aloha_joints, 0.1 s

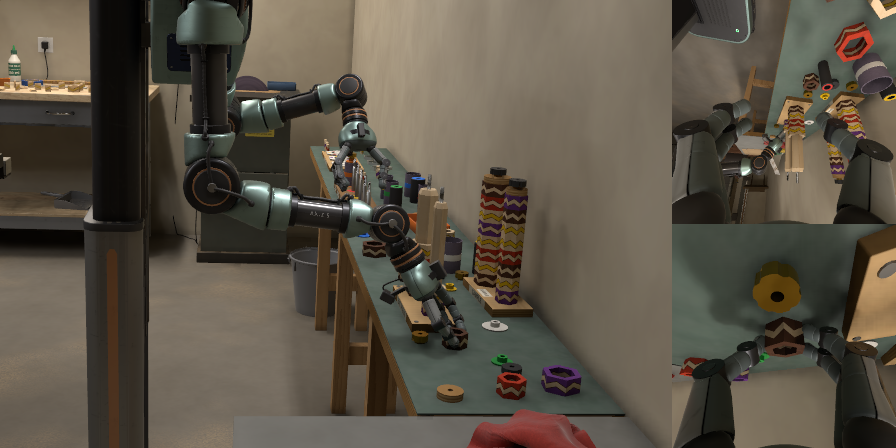R joints -5 4 89 -10 -51 -65, 507 -305 23, 54 -19 -82, 34 94 0, 35, tips 0 -25 145, 12 26 146, -12 26 146. L joints -2 26 112 61 -95 -156, 416 203 195, 7 -57 -82, 99 12 0, 72, tips 0 45 145, 12 -44 147, -12 -44 147. Torso joints 854. Base. Camera 70 -1771 594, 14 96 -24, 99 -13 5
[-0.031, 0.447, 1.959, 1.058, -1.663, -2.721, 0.57, 0.000, 0.045, 0.145, 0.012, -0.044, 0.147, -0.012, -0.044, 0.147, -0.092, 0.063, 1.548, -0.183, -0.892, -1.126, 0.27, 0.000, -0.025, 0.145, 0.012, 0.026, 0.146, -0.012, 0.026, 0.146, 0.854, 0.000, 0.000, 0.000]

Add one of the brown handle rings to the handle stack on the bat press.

[-0.032, 0.448, 1.960, 1.058, -1.662, -2.721, 0.58, 0.000, 0.046, 0.145, 0.012, -0.045, 0.147, -0.012, -0.044, 0.147, -0.097, 0.066, 1.575, -0.178, -0.914, -1.131, 0.15, 0.000, -0.002, 0.135, 0.012, 0.006, 0.140, -0.012, 0.006, 0.140, 0.854, 0.000, 0.000, 0.000]
